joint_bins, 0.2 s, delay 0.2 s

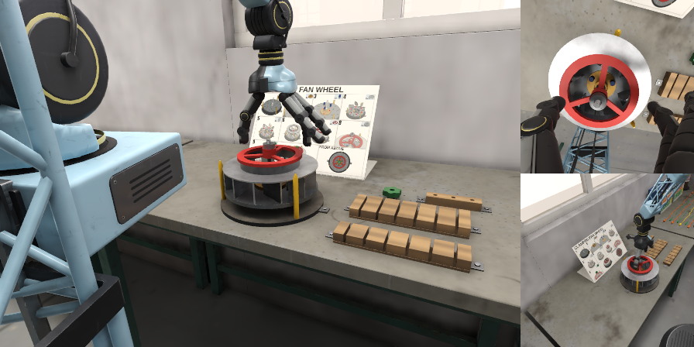R joints 2 26 -16 124 13 31 65, 569 -141 183, 1 0 -100, -4 -100 0, 145, tips 0 -86 176, 30 124 157, 0 83 178, -30 120 161. Torso joints 609. Base. Camera -235 -378 400, 88 31 -35, 31 -95 -6

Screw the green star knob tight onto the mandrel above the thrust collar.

150 131 144 122 114 131 65 195 128 131 128 128 128 128 128 122 128 128 128 128 128 128 128 128
